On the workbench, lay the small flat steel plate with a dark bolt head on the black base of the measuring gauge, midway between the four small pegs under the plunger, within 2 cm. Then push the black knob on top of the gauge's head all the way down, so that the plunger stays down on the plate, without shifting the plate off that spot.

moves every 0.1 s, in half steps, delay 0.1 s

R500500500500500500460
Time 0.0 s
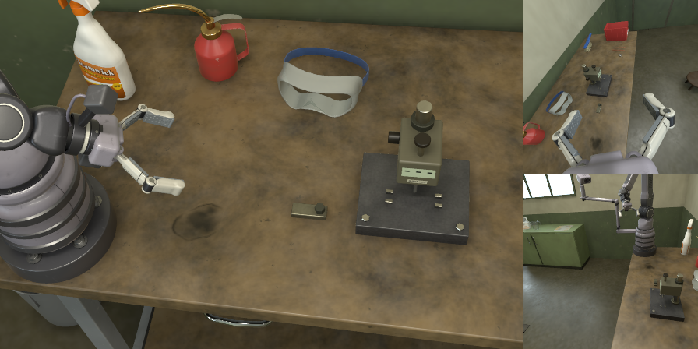C555 R466672374583555513519495402092

R503506503495494504460
R508514510486486509460
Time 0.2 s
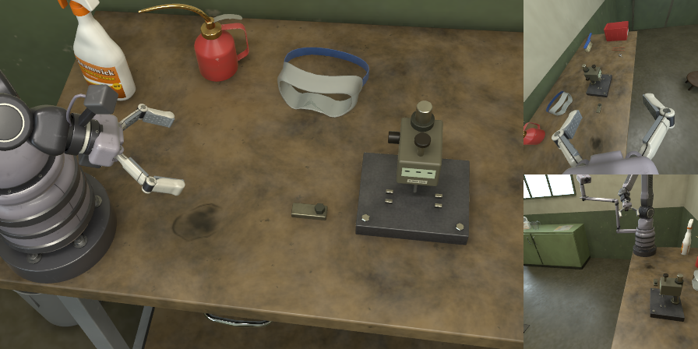C555 R467672374582556514521494402089

R515528520474476517460
R521542531461464523466
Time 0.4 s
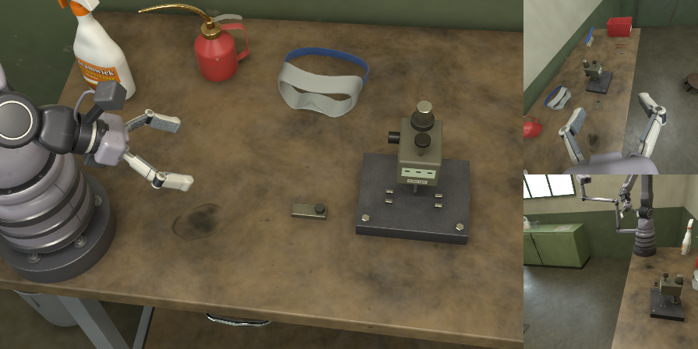C555 R468674375579559515526489404078

R527552537452454526500
R530558539446448528500
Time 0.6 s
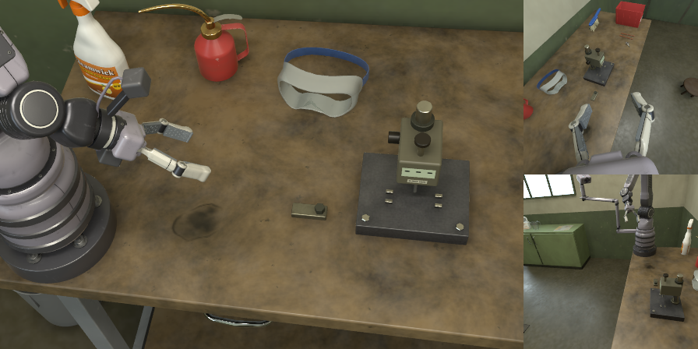C555 R471680380569571516545475415055

R530564539444442527500
R528564539442440523500
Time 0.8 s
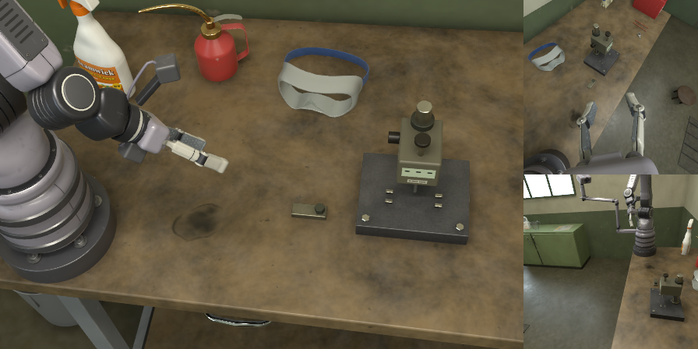C555 R473685383561578514560467427048

R528566539441440519500
R530568539440438517500
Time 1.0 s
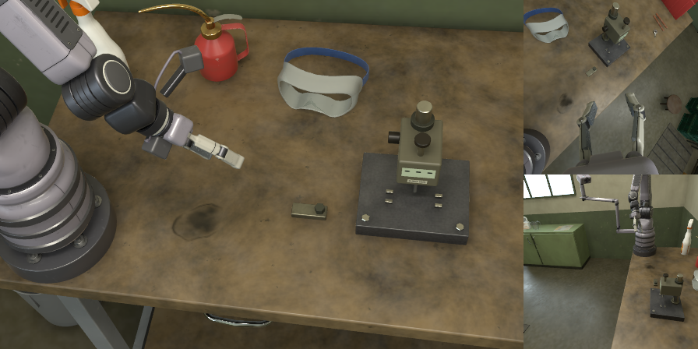C555 R477694388550587507580458457048

R526570536444440516500
R526568534448440515500
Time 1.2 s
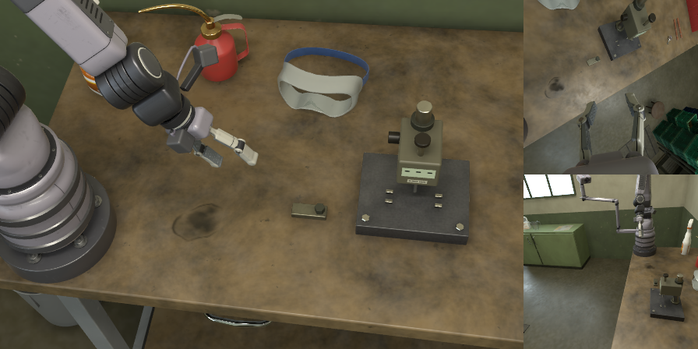C555 R479699391545589502587457478048

R525570532449440512500
R526574536448436509500
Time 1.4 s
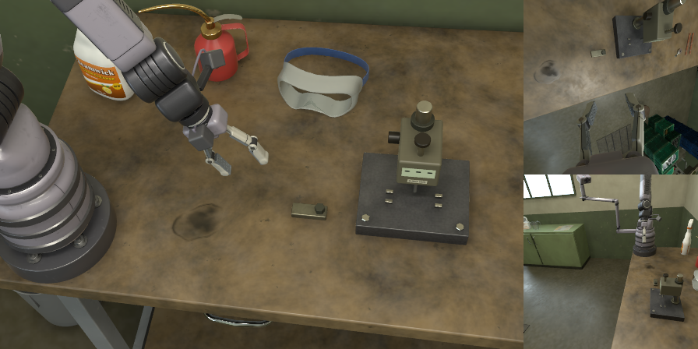C555 R482706394541591494591460505048

R527580537447432507500
R529584537451430504500
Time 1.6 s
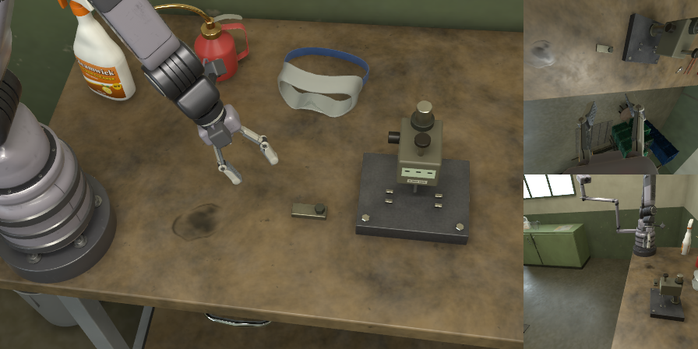C555 R484714398540590486588466534048

R528590535452430501500
R529598537456428500500
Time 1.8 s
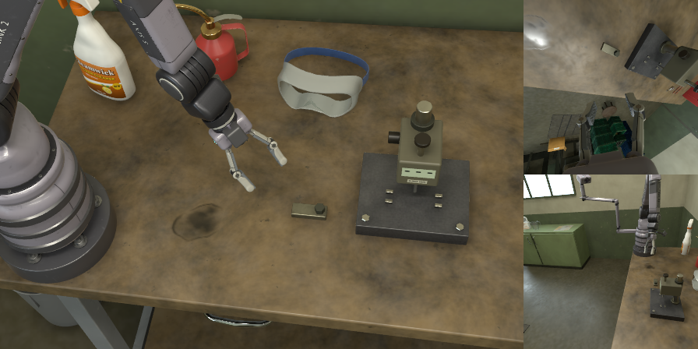C555 R487723402543588481576476560048

R530602539459428497500
R526600536466434492500
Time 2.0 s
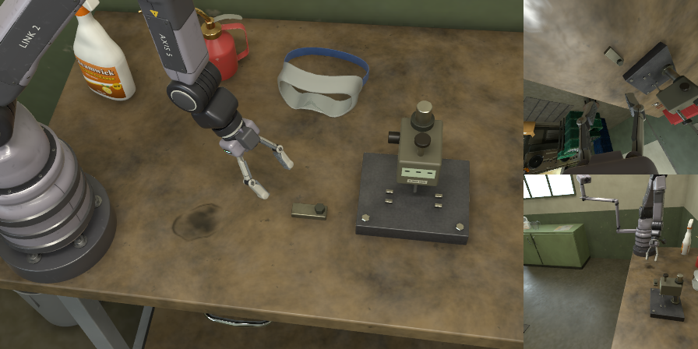C555 R491736407550584479552490585048

R523588530476444491500
R516566522485460492500
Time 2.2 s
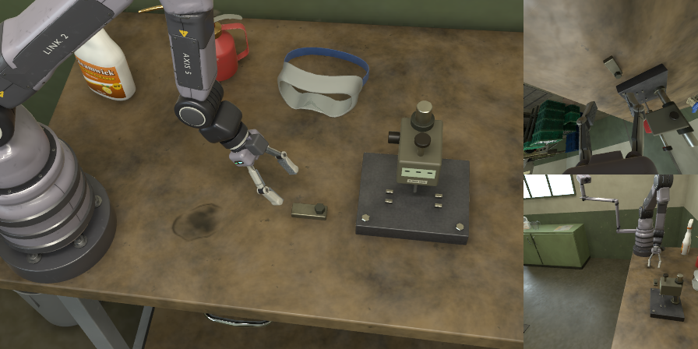C555 R493744409556581482537496593048

R511542513492476494500
hold
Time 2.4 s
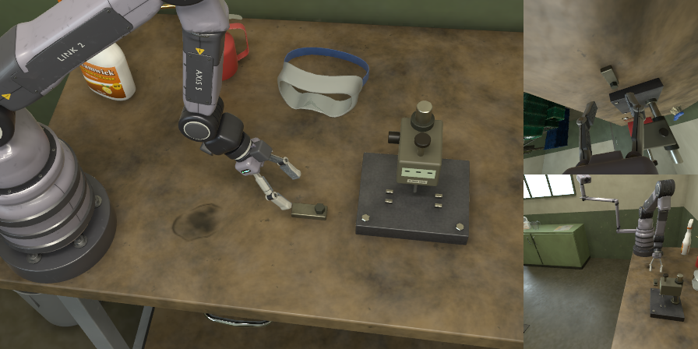C555 R494750411560579486524499597048

R500504500
R500500500500500500500
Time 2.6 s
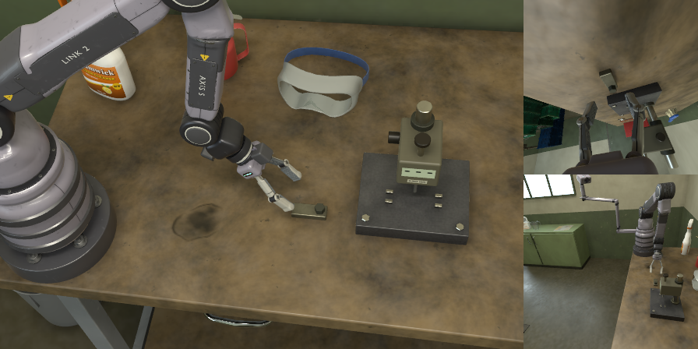C555 R495751412561578487522500598048

R500500500
hold
R502506499
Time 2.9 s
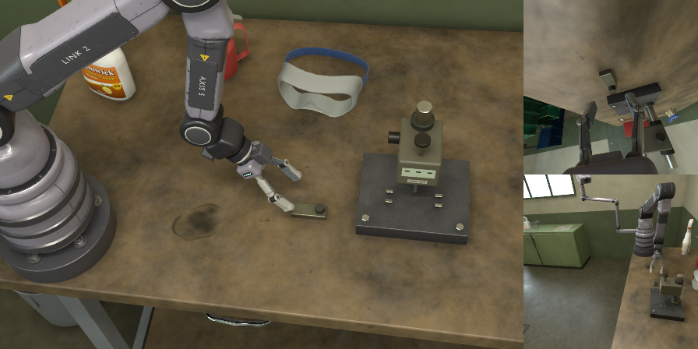C555 R495751412561578487522500598048

R504524499500496500500
R508538498500494500500
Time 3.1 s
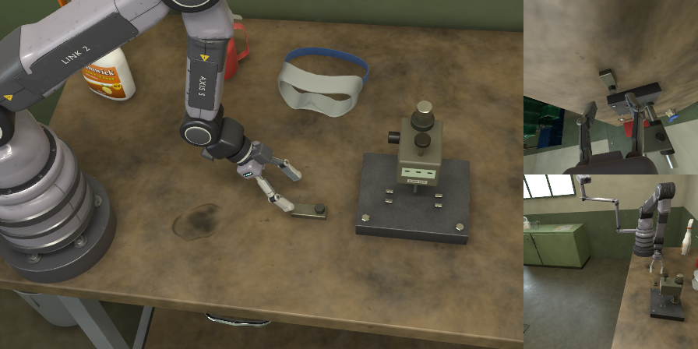C555 R495752412561578487522500598048

R508548498500492500500
R508546498500492500500
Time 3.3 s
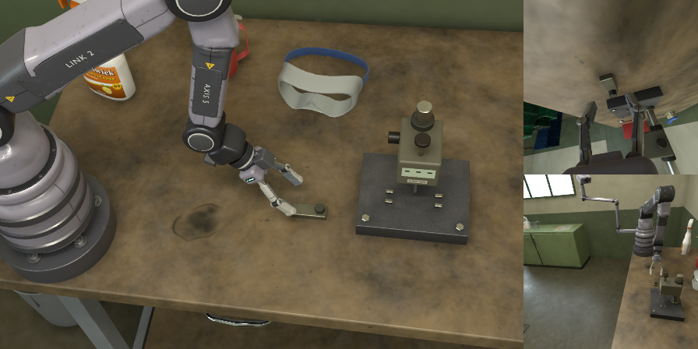C555 R496757412561578488519500598048

R508538498
R506526498500500500460
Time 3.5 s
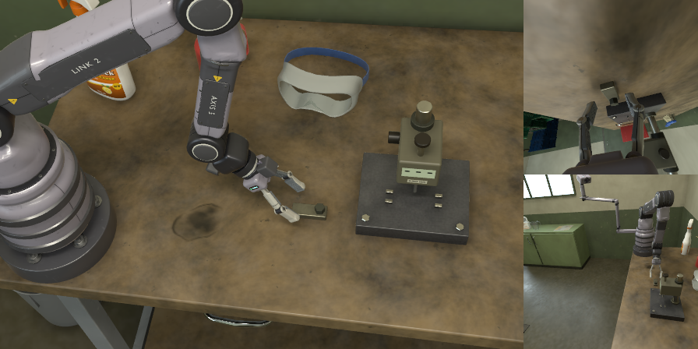C555 R496761411561578490517500599048

R502514499500500500460
R500508500500500500460
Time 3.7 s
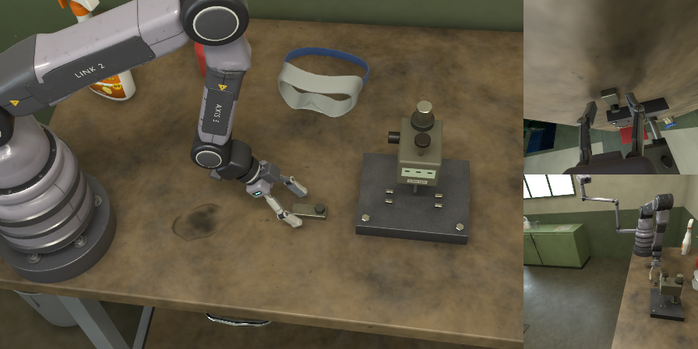C555 R497764411561578490516500599048

R502504499500500500460
R502500499500500500463
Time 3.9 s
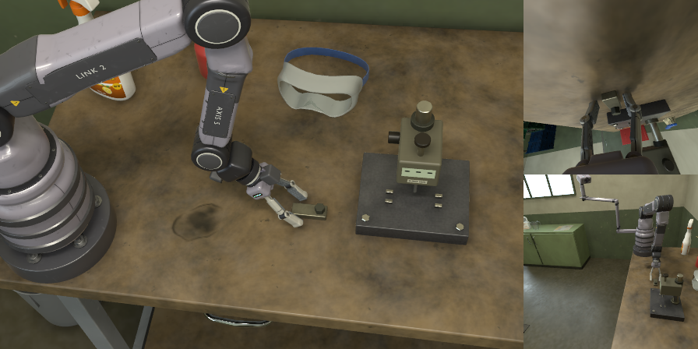C555 R497765411561578490516500599037

hold
hold
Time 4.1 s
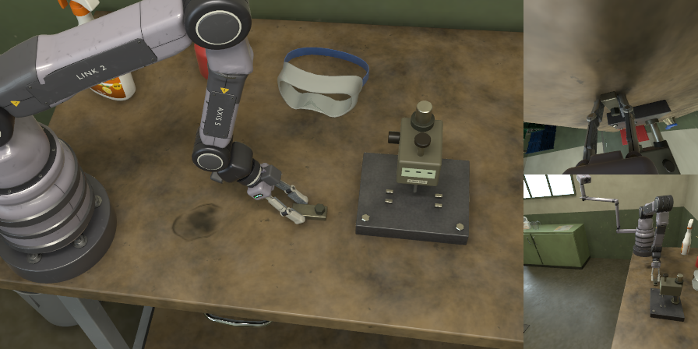C555 R497765411561578490516500599024

hold
hold
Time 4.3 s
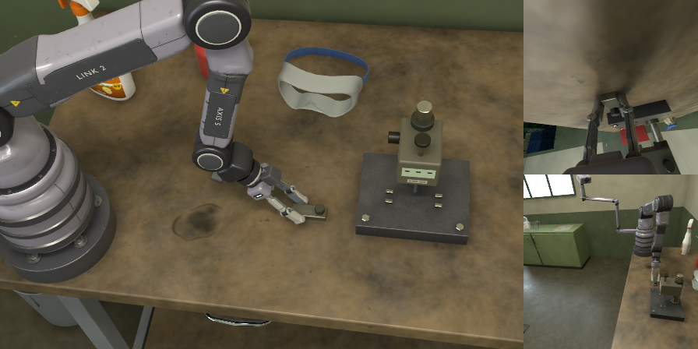C555 R497765411561579490516500599023

hold
R502484499
R510468497
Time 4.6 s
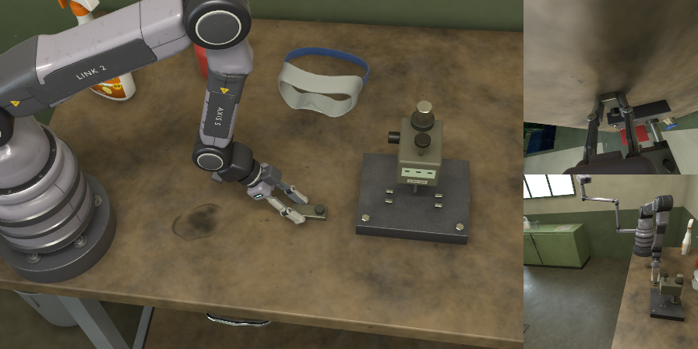C555 R497765411561579490516500599023

R529450493
R553440487
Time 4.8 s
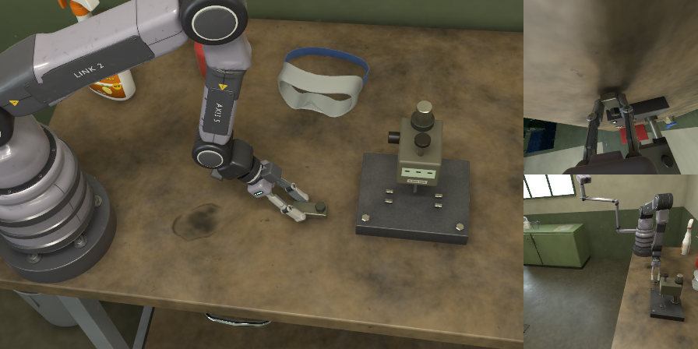C555 R498761411561579490516500599023

R578446481
R594462478
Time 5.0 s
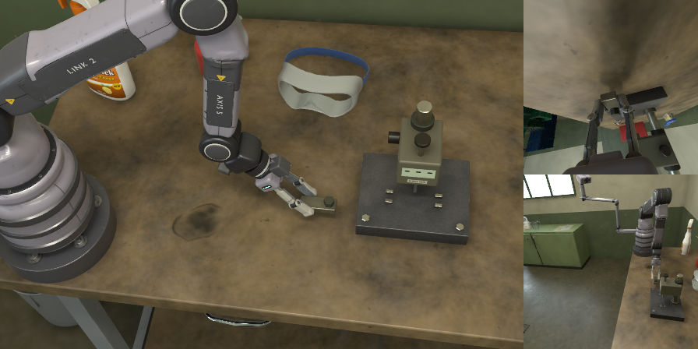C555 R503756410561579490516500599023

R604482476
R606494476
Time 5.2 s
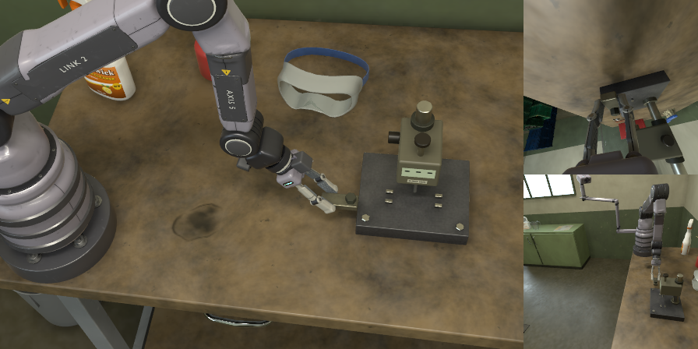C555 R512752407561579490516500599023

R598506476
R585514478
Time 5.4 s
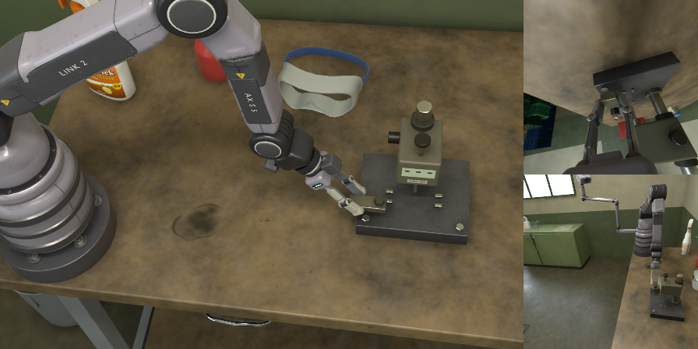C555 R524751405561579490516500599023

R566512485
R543508490499498498500
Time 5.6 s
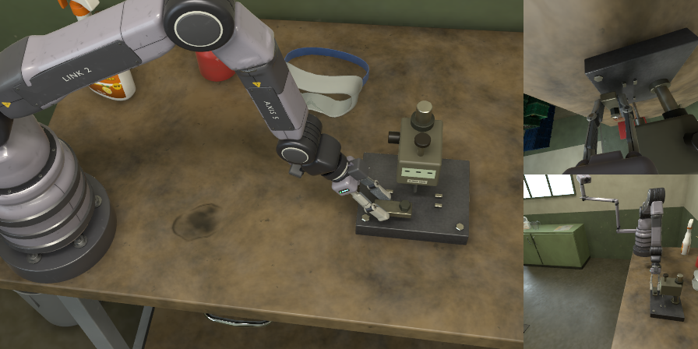C555 R535753402561579490516500599023

R522504495
hold
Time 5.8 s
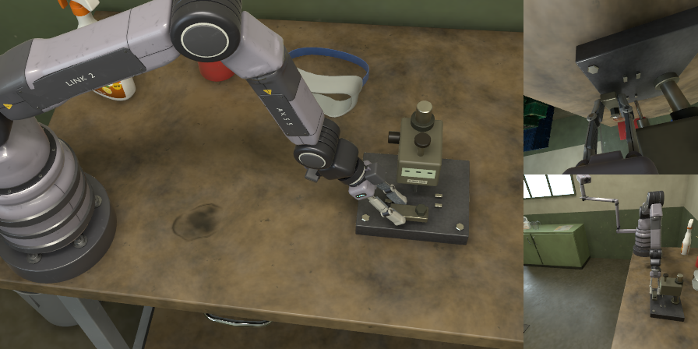C555 R538754402561579490516500599023

hold
hold
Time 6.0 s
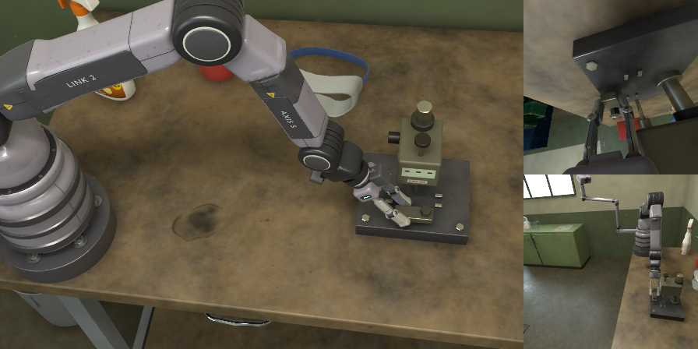C555 R539754401561578490515500599023

R502502518
R503504535
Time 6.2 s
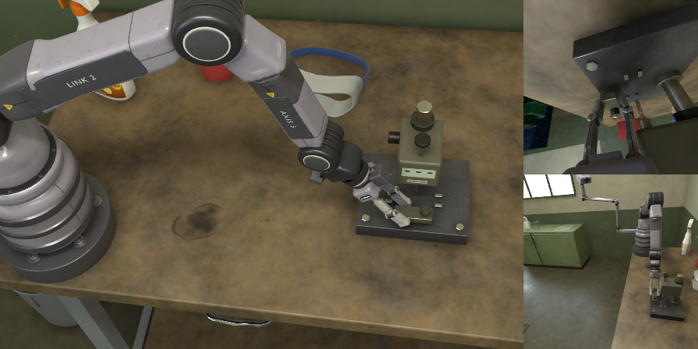C555 R539754402561578490516500599023

R505506547
R505508547
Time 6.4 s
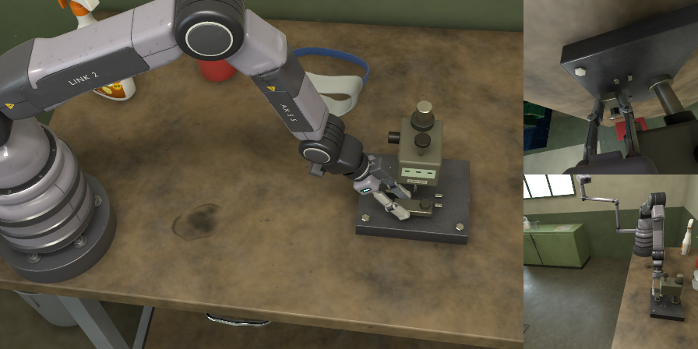C555 R539755407561578490516500599023

R505510534501500502500
R503512516
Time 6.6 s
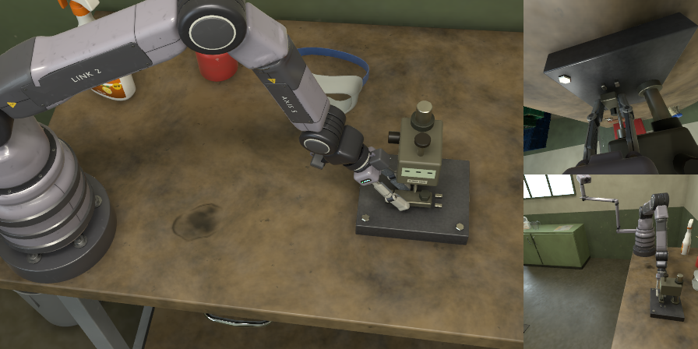C555 R540756411561578490516500599023

R501510504500500500500
R501506502500500500516
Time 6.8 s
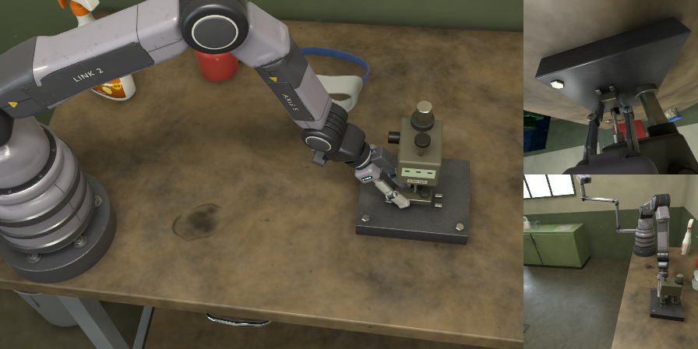C555 R540757412561579490516500599023

R500502500
hold
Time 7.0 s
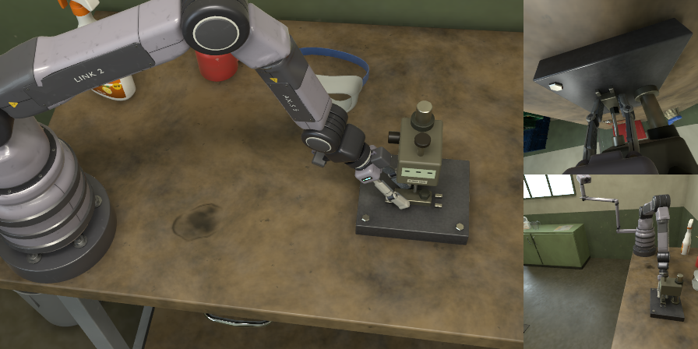C555 R540757412561579490516500599028

hold
hold
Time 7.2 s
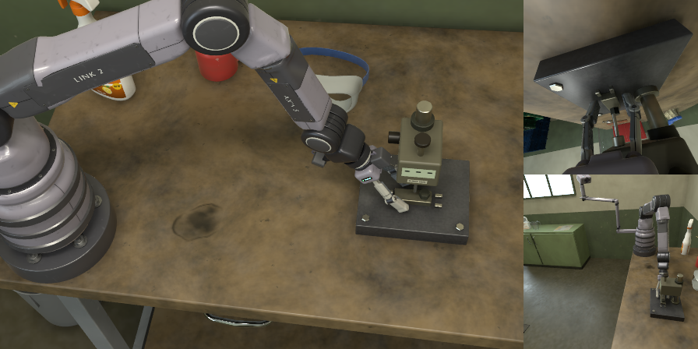C555 R540757412561579490516500599039

hold
R487488500
R475472500500500500460
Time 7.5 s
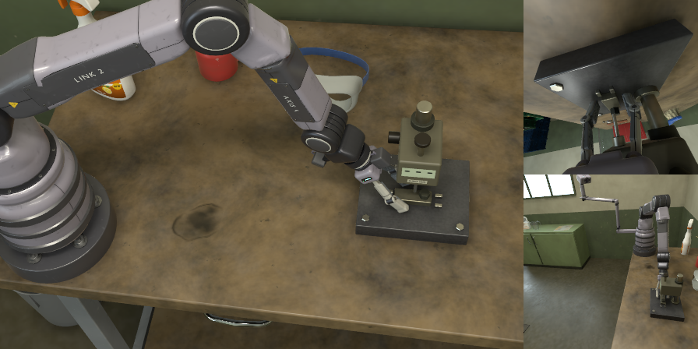C555 R540757412561579490516500599039

R458448499
R448428496
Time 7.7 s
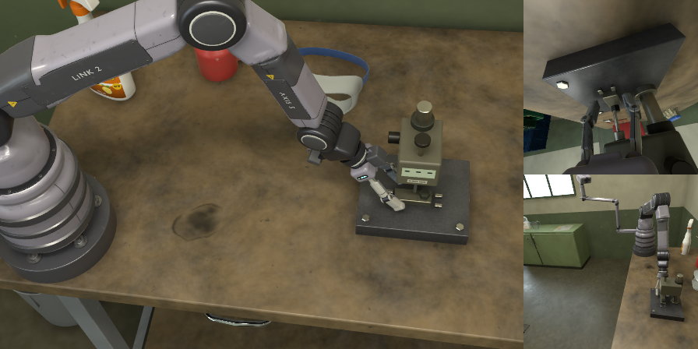C555 R537754412561579490516500599038

R458406495500492500500
R477392493499486498500
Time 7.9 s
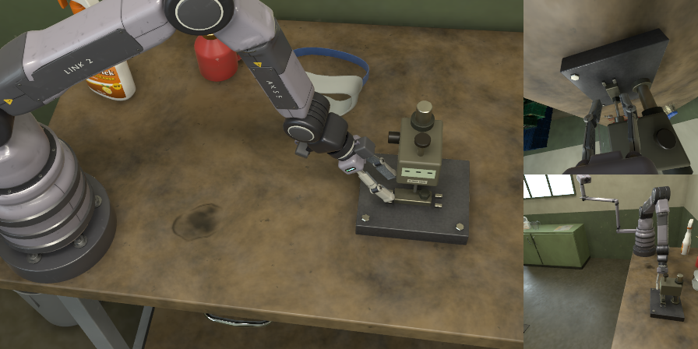C555 R531745411561579491515500599023

R490384495499484498500
R498384494499484498500
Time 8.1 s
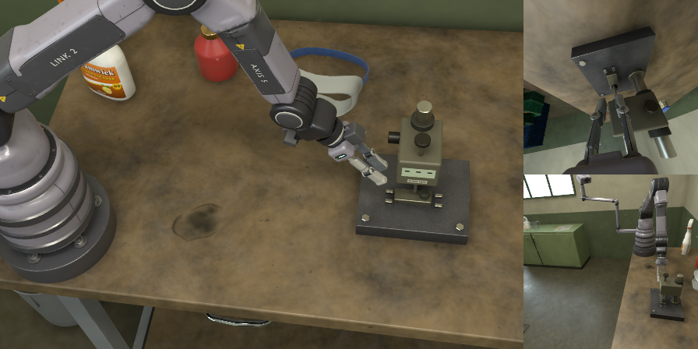C555 R530737411562578494511500599010

R515394495499484498500
R535408497499484498500
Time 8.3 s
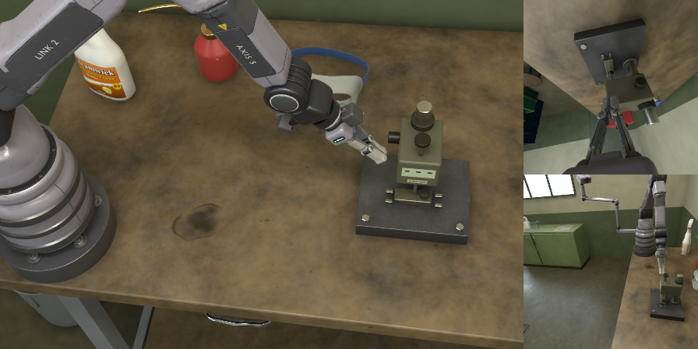C555 R530722410563578498503500600000

R557442500
R572476502
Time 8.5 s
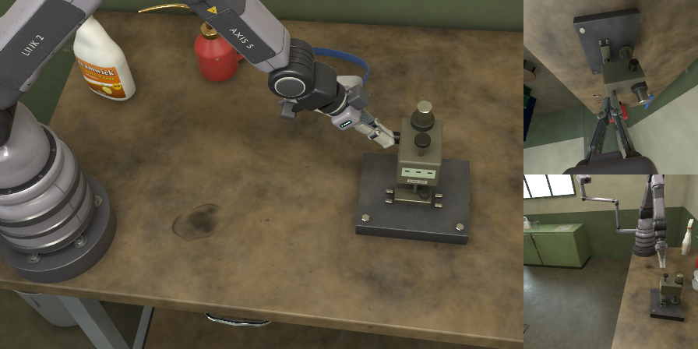C555 R533715410563577501499500600000

R560508503
R537524503
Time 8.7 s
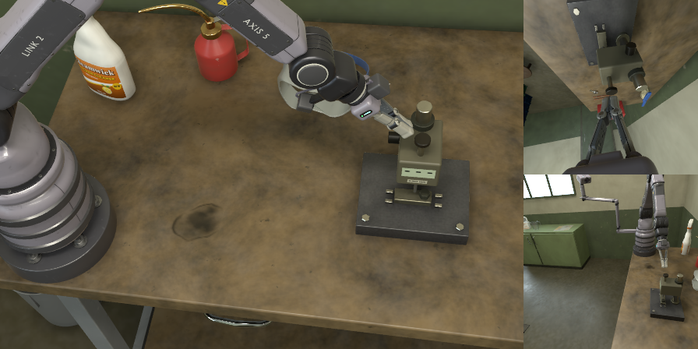C555 R540711410563578501498500600000

R515534501
R505538503
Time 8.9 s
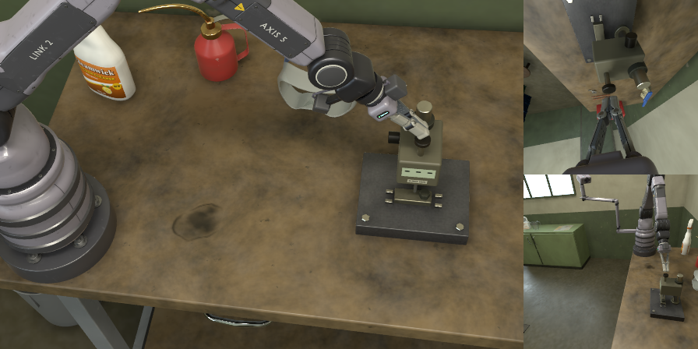C555 R545715411563578501498500600000

R501536502
R500536500
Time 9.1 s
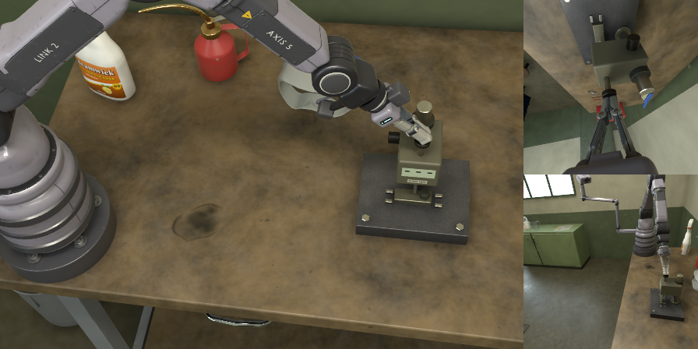C555 R545717411563577502498500600000

R500530500
R500522500
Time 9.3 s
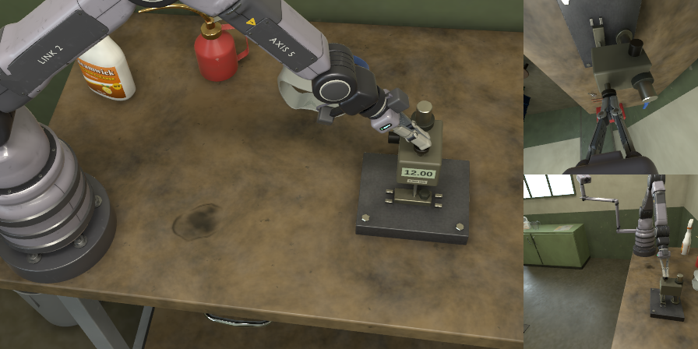C555 R545722411563577502498500600000

hold
R498508501
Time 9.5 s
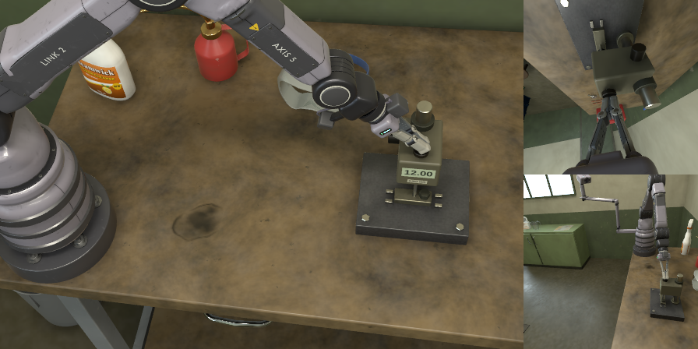C555 R545723411564577502498500600000

R498508501499500503500
hold
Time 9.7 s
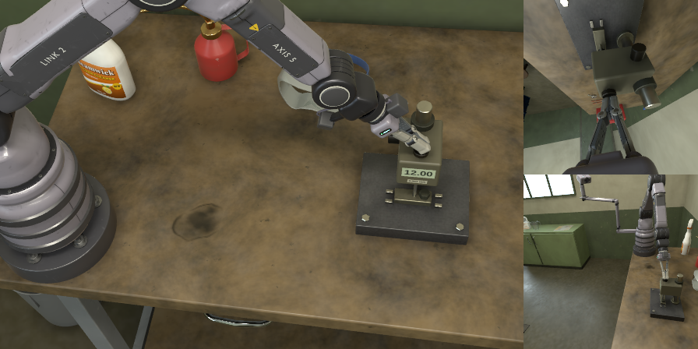C555 R545723411564577502498500600000

hold
R496492499
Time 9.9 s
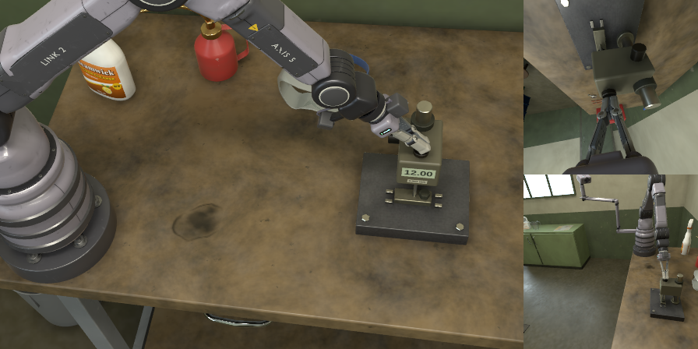C555 R545723411564577501498500600000

R489474499501500502540
R479448501500500500540
